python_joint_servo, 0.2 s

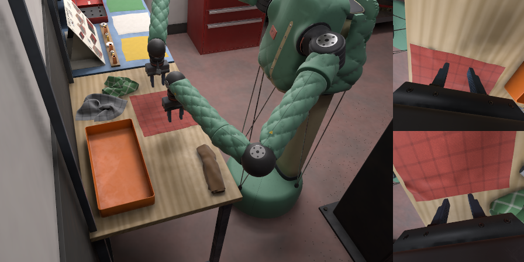R joints 102 44 -123 116 -93 65 -23, 673 -183 918, 0 -1 -100, 100 7 0, 44. L joints 69 39 -82 116 72 -92 -11, 655 80 916, 0 0 -100, 100 7 0, 44. Torso joints 732. Base. Camera 966 1176 2011, -25 -65 -72, -95 31 5
right.servo_j([1.784, 0.761, -2.141, 2.027, -1.628, 1.129, -0.407])
right.gripper.move(0.044)
left.servo_j([1.202, 0.681, -1.438, 2.023, 1.262, -1.603, -0.183])
left.gripper.move(0.044)
torso.move(0.732)
base.move(0.000, 0.000, 0.000)

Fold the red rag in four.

right.servo_j([1.768, 0.755, -2.156, 2.018, -1.646, 1.102, -0.392])
left.servo_j([1.187, 0.678, -1.450, 2.009, 1.244, -1.587, -0.199])
